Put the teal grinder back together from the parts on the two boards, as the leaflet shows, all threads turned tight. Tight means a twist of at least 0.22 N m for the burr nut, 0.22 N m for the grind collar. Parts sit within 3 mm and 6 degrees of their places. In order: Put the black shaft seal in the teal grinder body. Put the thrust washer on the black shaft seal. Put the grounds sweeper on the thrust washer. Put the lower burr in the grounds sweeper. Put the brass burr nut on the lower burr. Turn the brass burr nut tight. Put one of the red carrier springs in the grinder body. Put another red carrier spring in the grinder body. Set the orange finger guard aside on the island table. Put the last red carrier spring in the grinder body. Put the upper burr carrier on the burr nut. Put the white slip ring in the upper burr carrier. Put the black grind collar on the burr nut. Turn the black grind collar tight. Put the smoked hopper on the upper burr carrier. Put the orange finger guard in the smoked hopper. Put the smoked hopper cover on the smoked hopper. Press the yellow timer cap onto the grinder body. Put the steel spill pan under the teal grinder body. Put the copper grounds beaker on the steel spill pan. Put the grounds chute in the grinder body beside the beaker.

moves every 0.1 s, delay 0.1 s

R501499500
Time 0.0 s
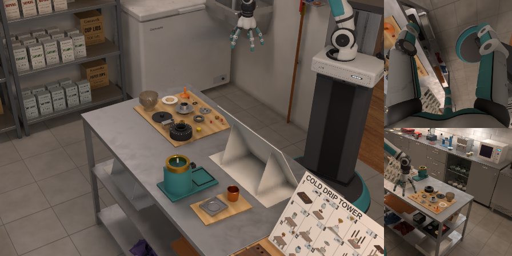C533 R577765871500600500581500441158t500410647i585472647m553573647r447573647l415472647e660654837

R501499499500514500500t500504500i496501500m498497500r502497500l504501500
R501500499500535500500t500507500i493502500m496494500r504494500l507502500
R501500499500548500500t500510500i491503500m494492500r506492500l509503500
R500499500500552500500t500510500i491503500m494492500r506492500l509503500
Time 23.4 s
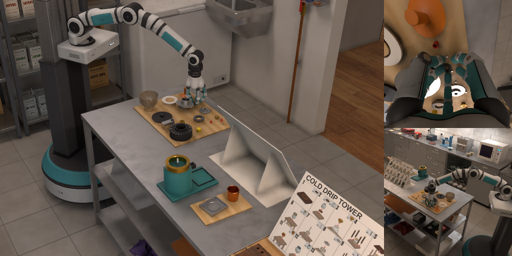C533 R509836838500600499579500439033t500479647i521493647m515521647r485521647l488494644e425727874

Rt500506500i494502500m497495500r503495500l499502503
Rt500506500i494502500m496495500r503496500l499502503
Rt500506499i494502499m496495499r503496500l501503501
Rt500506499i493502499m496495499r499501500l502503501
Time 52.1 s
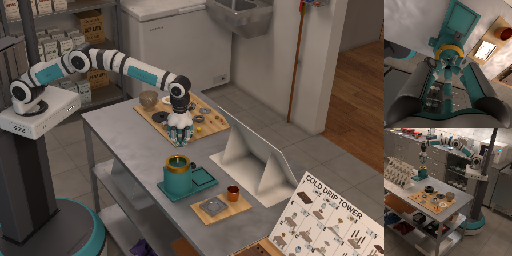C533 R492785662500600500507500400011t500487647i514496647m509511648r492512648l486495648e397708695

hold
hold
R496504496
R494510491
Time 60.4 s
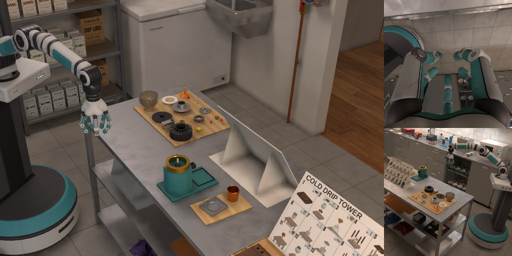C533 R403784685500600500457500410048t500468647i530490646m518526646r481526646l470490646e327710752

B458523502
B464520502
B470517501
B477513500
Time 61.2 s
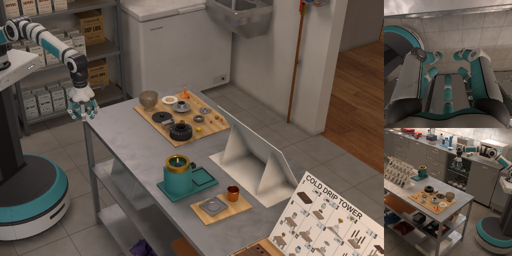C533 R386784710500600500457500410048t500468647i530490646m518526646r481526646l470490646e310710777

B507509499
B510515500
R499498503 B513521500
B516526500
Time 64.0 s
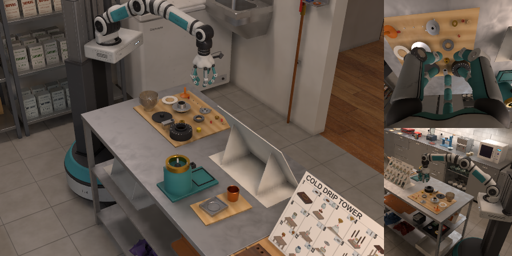C533 R520784795500600500457500410048t500468647i530490646m518526646r481526646l470490646e444709862

B517528499
B514523500
B511518500
B508513500
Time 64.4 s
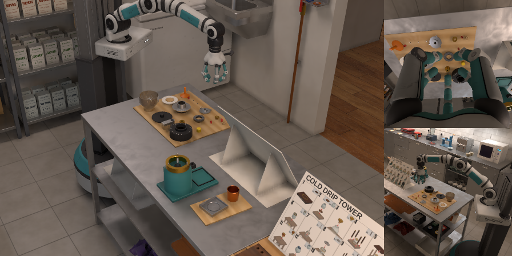C533 R533784803500600500457500410048t500468647i530490646m518526646r481526646l470490646e456709870

B505507500
hold
hold
hold
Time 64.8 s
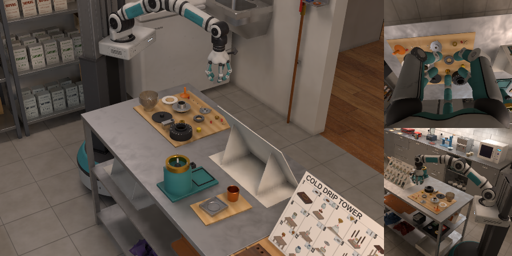C533 R537784805500600500457500410048t500468647i530490646m518526646r481526646l470490646e460709872

hold
hold
R499504499
R499510498
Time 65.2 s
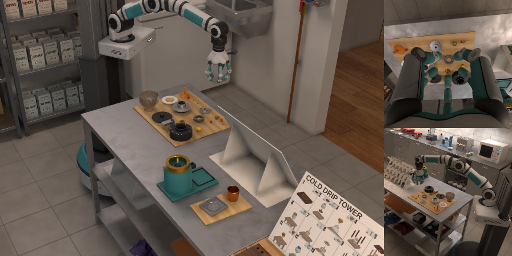C533 R536784805500600500457500410048t500468647i530490646m518526646r481526646l470490646e460710872

R499521495500501500500
R500531493500502500500
R501542489500504500500
R501549488500505500500
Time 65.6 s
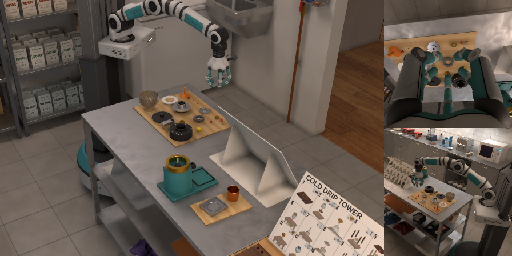C533 R537793803500600500455500411048t500468647i530490646m518526646r481526646l470490646e462714870

R501549489500505499500
R500544491499504499500
R499536493499503500500
R499528495
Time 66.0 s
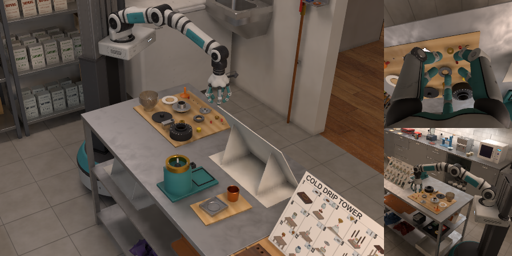C533 R537815798500600500449500414048t500468647i530490646m518526646r481526646l470490646e465727865

R499518498500501499500
R499510500
R499504500
hold
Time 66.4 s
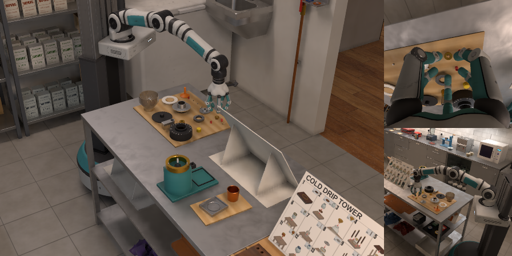C533 R537824796500600500447500415048t500468647i530490646m518526646r481526646l470490646e466733864

hold
hold
R499505501t500504500i497501500m499498500r502498500l503501500
R499511501t500505500i496501500m498496500r503496500l504501500
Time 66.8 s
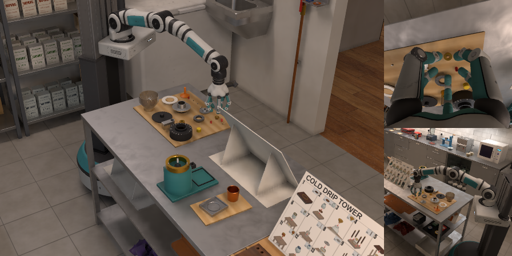C533 R537824796500600500447500415048t500468647i530490646m518526646r481526646l470490646e466733863

R499516501t500505500i496501500
R499517501t500503500i496501500m498496500r502497500l504501500
R499517501t500503499i496501499m498497499r502497499l504501499
R499513501t500501500i499500500m499500500r500499500l500500501
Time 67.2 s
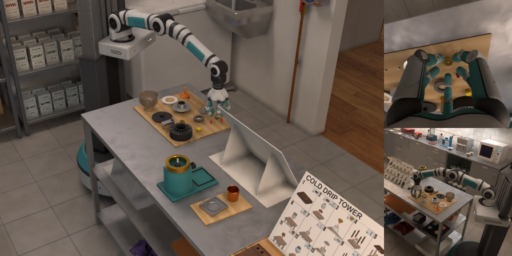C533 R537832796500600500448500415038t500474647i526491646m516522646r484522646l474491646e466737863

R499509501t500501500i499501500m499499500r501499500l501501500
R499506501t500504499i495502498m497495498r504495498l505502498
Rt500499500i500500501m500500501r500500501l501500500
hold
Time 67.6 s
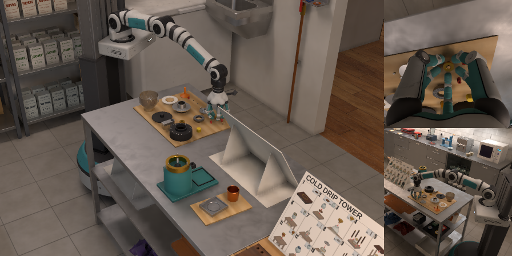C533 R537836796500600500448500415031t500476646i523493645m514519645r486519645l477493645e467740862

Rt500500501i501500501m501501501r499501501l499500501
Rt500505500i496501500m498497500r502497500l503501500
Rt500509500i493502500m496494500r505493500l507502500
Rt500511500i490503500m494492500r506491500l510503500
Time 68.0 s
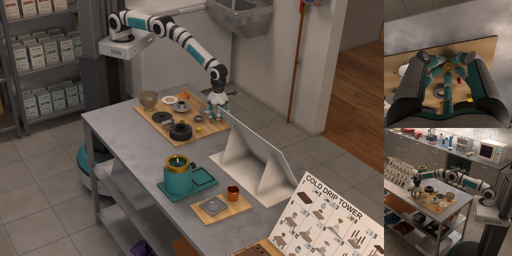C533 R537836796500600500448500415031t500478646i522493647m514519647r486519647l478493646e467740862

Rt500504500i494502500m496495500r504495500l506502500
Rt500503498i494502497m496495497r504495497l505502497
Rt500506495i491503494m494492493r506492493l508503494
Rt500508495i489504493m493490492r508490492l510503493
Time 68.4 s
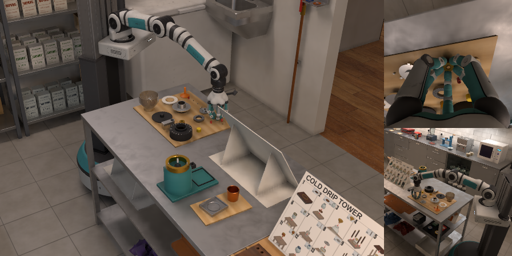C533 R537836796500600500448500415020t500482647i517494647m511515647r489514647l483494646e467740862

Rm493491494
Rm494492495r507492494l509502495
hold
hold
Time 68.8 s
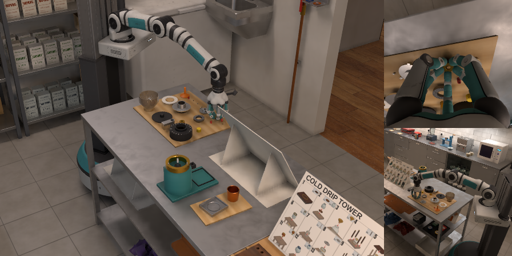C533 R537836796500600500448500415019t500483646i516494646m511514646r489514646l483495645e467740862

R499493500
R500486501
R502479506500499500500
R505474514500497501500
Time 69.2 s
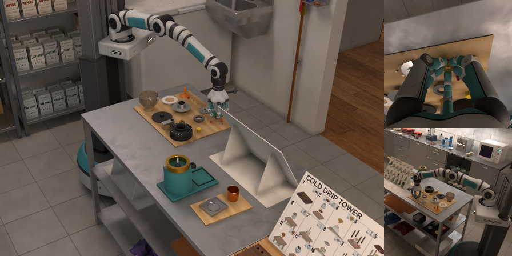C533 R538832797500600500448500415019t500483646i516495646m511514646r489514646l483495645e467738863

R511467526500494501500
R518463538500491500500
R522462547500487500500
R524464551500485500500
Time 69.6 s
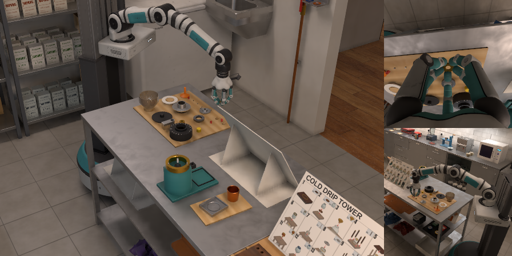C533 R544818809500600500457500410019t500483646i516495646m511514646r489514646l484495645e468726869

R525465552500483500500
R525466552501482500500i490503494m493493495
R525467553501483500500
R525469552500484500500
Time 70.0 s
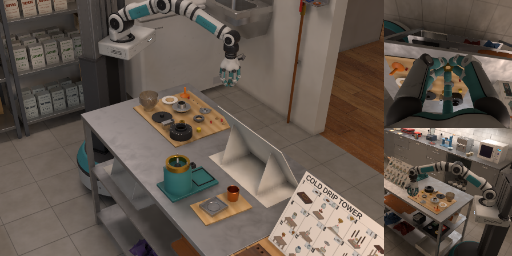C533 R555803832500600500482500402019t500483646i516494646m511514646r489514646l483495645e470714881

R523471549500486500500
R520473544501489500500
R516477536501492500500
R513482527501495500500
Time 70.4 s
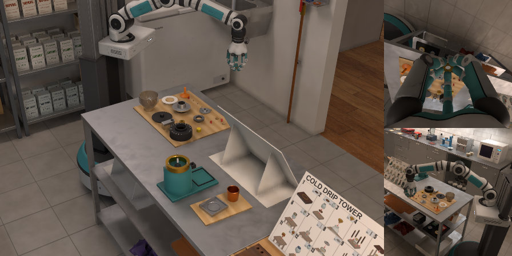C533 R565791853500600499502499400019t500483646i516494646m510515646r489514646l483495645e473709892

R508488517
R504492510500499500500t500508496i491503495r507492495l509501496
R501495504
hold
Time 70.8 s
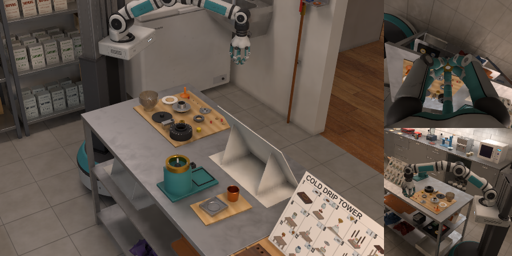C533 R569787860500600499505499400019t500483646i516494646m510515646r489514646l483494645e474709896

R498499500
hold
hold
B498497500
B495493500
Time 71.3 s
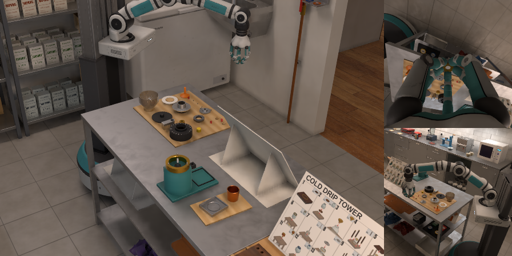C533 R569787860500600500505500400019t500483646i516494646m510515646r489514646l483494646e474709896

Rm494492495r507491494l509503495 B492487500
B489482500
R498499499 B486476500
B483472499
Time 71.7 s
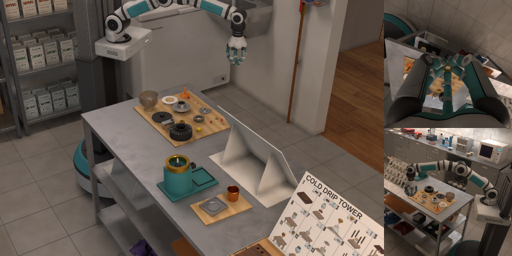C533 R563787856500600500505500400019t500483646i516494646m511515646r489514646l483494646e469709893

B480467499
B477463500
B474459500
B472455499
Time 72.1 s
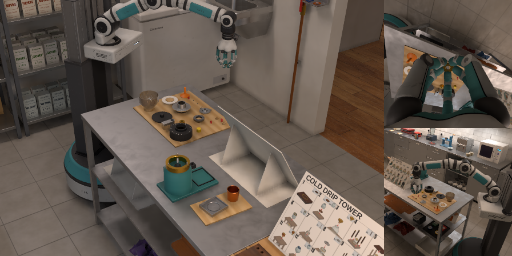C533 R548787846500600500505500400019t500483646i516494646m511515646r489514646l483494645e455709883

B470452499
B468449500
B467446500
B465443499
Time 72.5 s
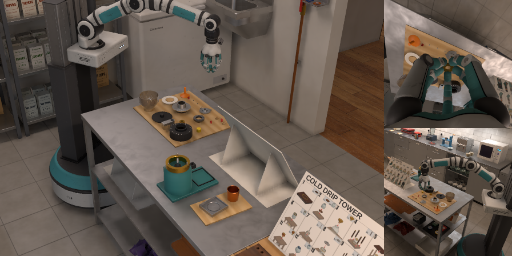C533 R526787833500600500505500400019t500483646i516494646m511515646r489514646l483494645e434709870

B464442499
B463441499
B463440499
B463440499
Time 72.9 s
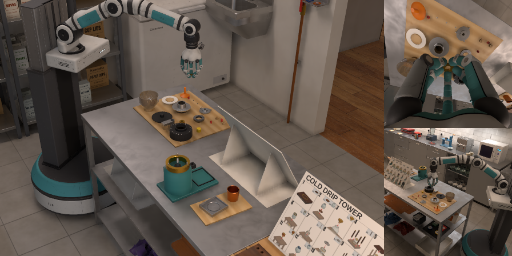C533 R500787816500600500505500400019t500483646i516494646m511515646r489514646l483494645e409709854

B463440500
B463440500
B464441499
B465443499
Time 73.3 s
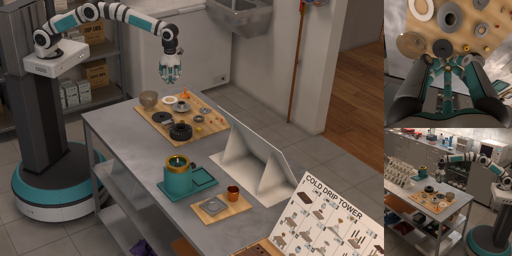C533 R474787799500600500504500400019t500483646i516494646m511515646r489514646l483494645e383709837

B466445499
B467448499
B469451500
B471454500
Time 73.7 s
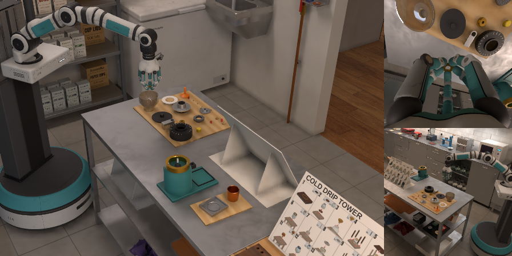C533 R450787783500600500504500400019t500483646i516494646m511515646r489514646l483494645e359709822

Rt499508495r508492494 B474457499
B476461499
B479465500
B482470500
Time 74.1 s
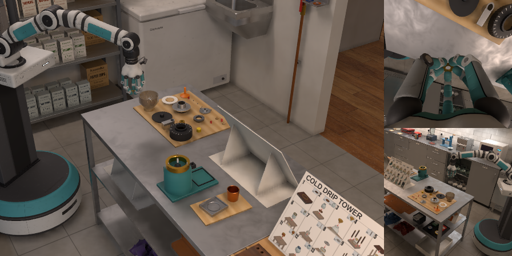C533 R432787772500600500504500400019t500484645i516494646m511515646r489514646l483494645e340709810

B485475500
B487480500
Rt499508496i492503496r508491494 B490485500
B494491500
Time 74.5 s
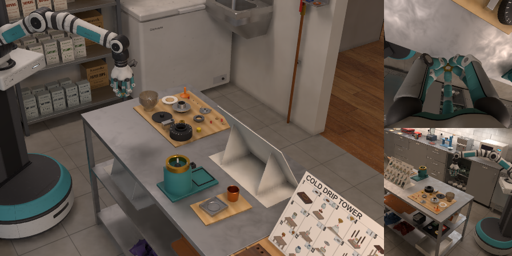C533 R422787765500600500504500400019t500484645i516494646m511515646r489514646l483494645e328709802

B498496500
B502498500
B506496500
B511493500
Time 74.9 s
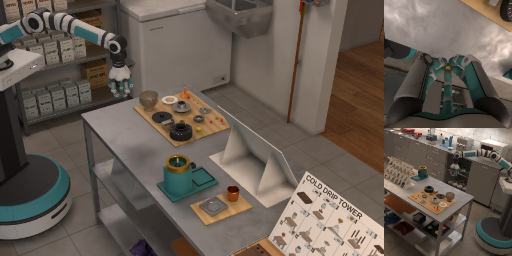C533 R421787764500600500504500400019t500483645i516494646m511515646r489514646l483494645e326709801

B516490500
B522487500
B526484500
B530482500
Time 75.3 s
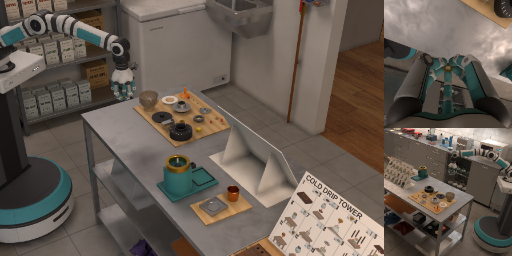C533 R425787756500600500504500400019t500483645i516494646m511515646r489514646l483494645e330710794

B534480500
B539477500
B542475500
B544473501
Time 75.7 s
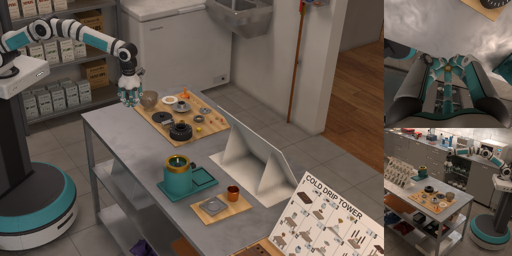C533 R435787741500600499504499400019t500483645i516494646m511515646r489514646l483494645e340709779

B546472501
B549471500
B551470500
B552469500
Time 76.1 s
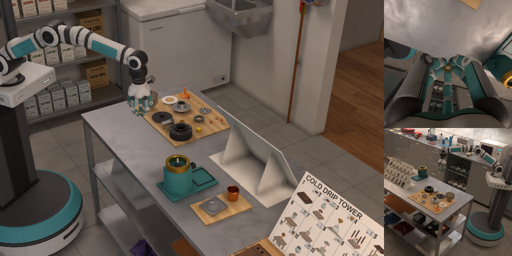C533 R448787721500600500504500400019t500483645i516494646m511515646r489514646l483494645e352709760

B552468500
B551468501
B551469501
B550470500
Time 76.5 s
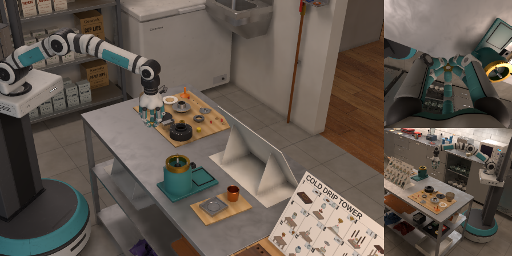C533 R463787698500600500504500400019t500483645i516494646m511515646r489514646l483494645e367709737

B549471500
Rt499508496i492504496m493493495r507490494l510502495 B547472500
B544473500
B541475500
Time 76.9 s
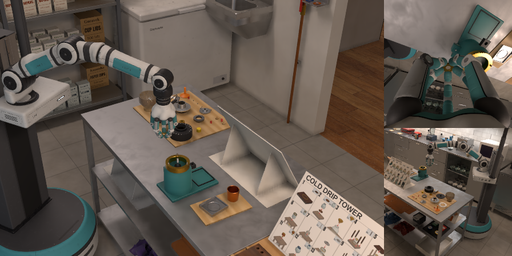C533 R477787678500600500504500400019t500483645i516495646m511515646r489514646l484494645e380709717

B537478501
B534480501
Rt499508496i491501495m494492495r509492494l508504495 B530482500
Rt499505498i494499497m497494497r507495496l504503498 B525485500
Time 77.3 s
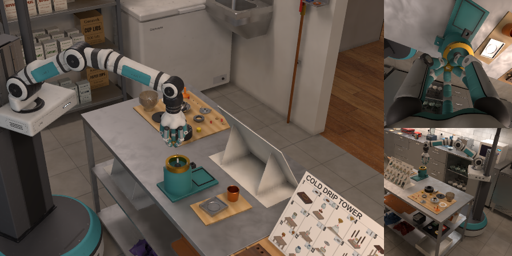C533 R487787663500600500505500400019t500483645i517496646m510515646r488513646l485493645e391709700

Rt499505498 B520487500
Rt499505497 B516490500
Rt499506497i494502497m495495497 B511494500
B506497500
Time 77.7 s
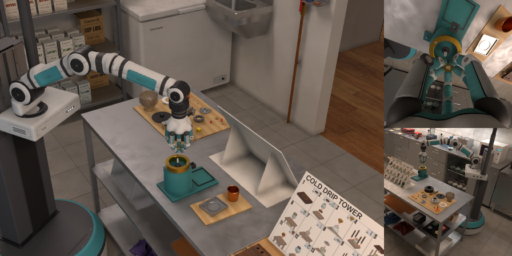C533 R492787654500600500505500400019t500483646i517493646m511515646r490514646l483495646e397709691

hold
hold
hold
hold
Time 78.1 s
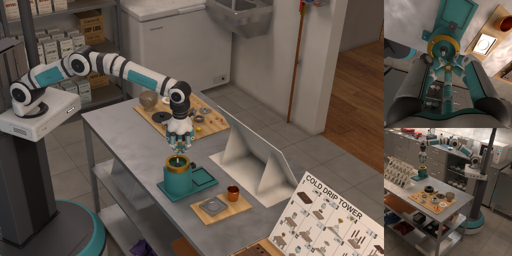C533 R492787654500600500505500400020t500483646i517494646m511515646r490514646l483495646e398709690

Rt499506497i495503497r504494496l506500497
hold
hold
R496504501
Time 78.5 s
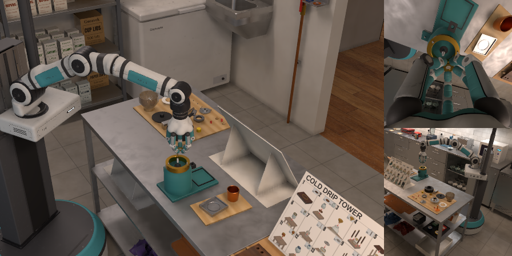C533 R493787653500600500505500400020t500483646i517495646m511515646r489514646l484494645e398709690

R494511503
R492518506500499500500t499506497i494501497m496494497l505502498
R492522506
R494519504
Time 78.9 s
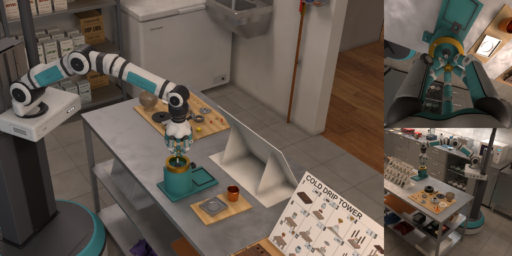C533 R490793655500600500505500400020t500483646i517495646m511515646r489514646l484494645e397708690

R497512501
R498505500
hold
hold
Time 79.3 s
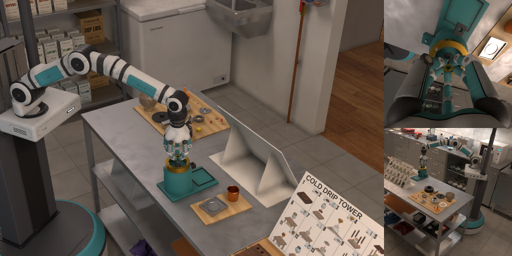C533 R490798656500600500505500400020t500483646i517495646m511515646r489514646l484494646e397708690

hold
R499499499t499506497r506495497l505502497
R499500499
R499502499501500499500
R499503499
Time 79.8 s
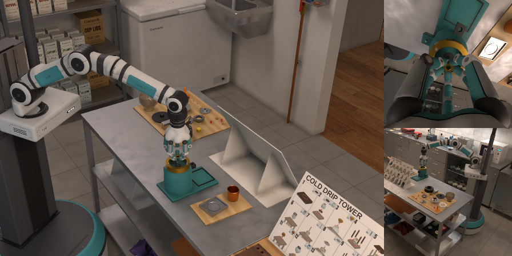C533 R490798656500600500505500400020t500483646i517494646m511515646r490515646l483495645e397708690

R499504499
R499504500t499506497i494502497m495493496r505493496l506501497
R499502500
R498500500t499506497i493502497m494493495
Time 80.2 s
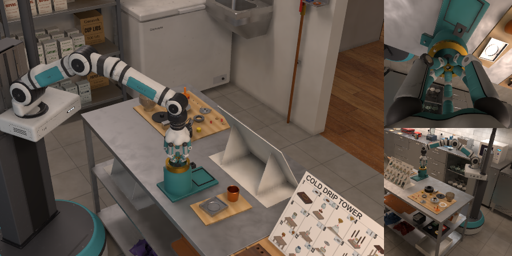C533 R490800656500600500505500400020t500483646i517494646m511515646r490515646l483495645e398709690

Rt499506497
Rt499507497l507501497
Rt499507497
Rt499507496i493503496r506492495
